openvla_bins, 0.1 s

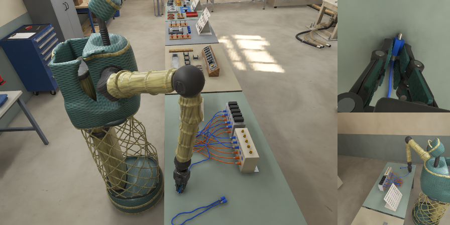R 71 431 1221, 0 80 60, -87 -30 40, 14. Base. Camera 1141, -5 -76 -65

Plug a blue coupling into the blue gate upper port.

128 128 128 128 128 128 0 128 128 128
